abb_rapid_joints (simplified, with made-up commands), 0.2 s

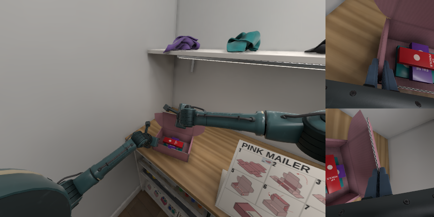R joints 96 4 -108 81 38 -53 9, 618 103 250, 80 28 -54, 57 -5 82, 3. L joints 19 31 -27 99 18 -60 27, 569 237 62, 71 -6 -70, -9 -100 0, 9. Torso joints 499. Base. Head 19 31. Camera 114 29 591, 81 28 -51, 32 -95 0
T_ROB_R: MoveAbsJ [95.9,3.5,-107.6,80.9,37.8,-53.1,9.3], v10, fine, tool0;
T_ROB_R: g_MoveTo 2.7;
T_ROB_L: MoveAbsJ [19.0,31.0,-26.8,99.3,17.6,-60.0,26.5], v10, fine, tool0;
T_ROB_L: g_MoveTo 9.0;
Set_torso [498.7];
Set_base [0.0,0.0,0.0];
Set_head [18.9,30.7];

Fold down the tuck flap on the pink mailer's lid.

T_ROB_R: MoveAbsJ [92.9,2.9,-110.2,81.9,22.8,-55.8,16.8], v60, fine, tool0;
T_ROB_R: g_MoveTo 4.4;
T_ROB_L: MoveAbsJ [18.9,31.0,-26.9,99.2,17.5,-59.9,26.5], v10, fine, tool0;
T_ROB_L: g_MoveTo 0.0;
Set_base [0.1,0.0,0.0];
